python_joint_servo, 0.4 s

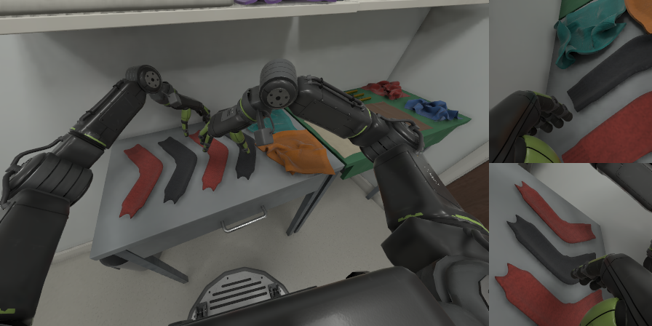R joints 80 37 -61 116 80 -75 0, 437 -36 881, 21 -2 -98, 29 96 5, 96, tips 15 -12 123, 21 106 124, 4 106 125, -13 107 122, -28 104 102. L joints 81 17 -61 59 80 -72 -20, 632 48 829, 0 0 -100, -56 83 0, 84, tips 15 3 125, 21 -96 125, 4 -96 126, -12 -97 121, -28 -97 106. Torso joints 226. Base. Head -12 48. Camera 100 -17 1194, 65 -14 -74, -21 -98 0
right.servo_j([1.402, 0.639, -1.064, 2.025, 1.396, -1.309, -0.002])
right.gripper.move(0.096)
right.move_thumb(0.015, -0.012, 0.123)
right.move_index(0.021, 0.106, 0.124)
right.move_middle(0.004, 0.106, 0.125)
right.move_ring(-0.013, 0.107, 0.122)
right.move_little(-0.028, 0.104, 0.102)
left.servo_j([1.407, 0.300, -1.058, 1.035, 1.399, -1.260, -0.341])
left.gripper.move(0.084)
left.move_thumb(0.015, 0.003, 0.125)
left.move_index(0.021, -0.096, 0.125)
left.move_middle(0.004, -0.096, 0.126)
left.move_ring(-0.012, -0.097, 0.121)
left.move_little(-0.028, -0.097, 0.106)
torso.move(0.226)
base.move(0.000, 0.000, 0.000)
head.move(-0.210, 0.837)

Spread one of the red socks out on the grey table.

right.servo_j([1.411, 0.609, -1.057, 1.998, 1.493, -1.361, 0.144])
left.servo_j([1.403, 0.301, -1.059, 1.037, 1.398, -1.256, -0.341])
left.move_thumb(0.015, 0.004, 0.124)
left.move_middle(0.004, -0.097, 0.126)
left.move_ring(-0.012, -0.098, 0.122)
torso.move(0.229)
head.move(-0.210, 0.834)
